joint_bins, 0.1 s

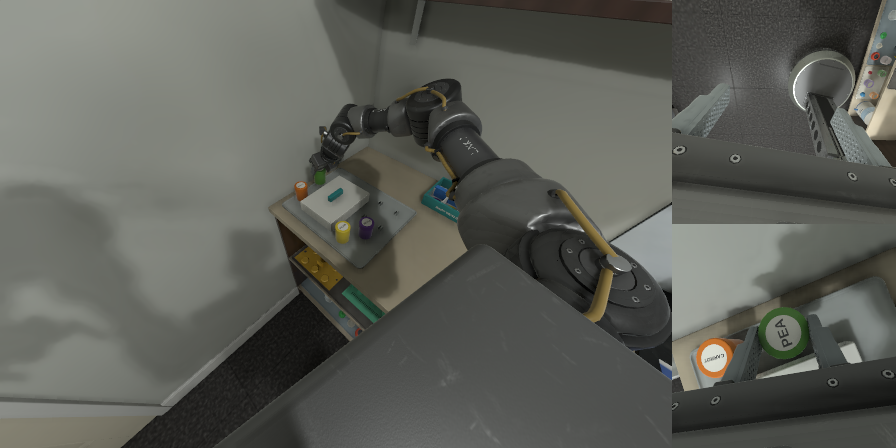R joints 93 38 -119 67 -36 -6 -59, 750 -400 101, 56 1 -83, 2 -100 0, 49. L joints 164 -14 128 139 28 38 148, 306 391 368, 0 0 -100, 0 -100 0, 110. Torso joints 792. Base. Head -34 50. Camera 115 -44 633, 53 -36 -77, -56 -83 0

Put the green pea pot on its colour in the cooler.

134 137 130 138 122 126 128 104 128 127 128 128 128 128 128 255 128 128 128 128 128 128
